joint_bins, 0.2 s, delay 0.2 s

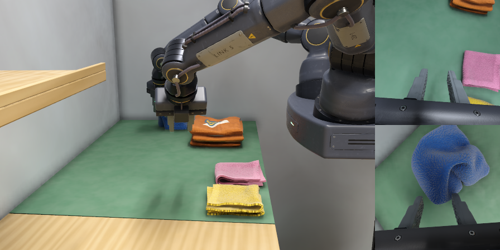R joints 24 64 16 60 117 -57 -41, 621 -409 855, 8 -31 -95, -84 49 -23, 47. L joints 60 52 59 104 -29 45 -76, 461 193 954, 11 -66 -74, -99 -16 0, 32. Torso joints 583. Base. Camera 335 1107 1192, 11 -96 -25, -99 -11 -2

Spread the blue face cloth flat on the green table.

128 128 128 128 128 129 128 108 128 128 128 128 128 128 128 75 128 128 128 128
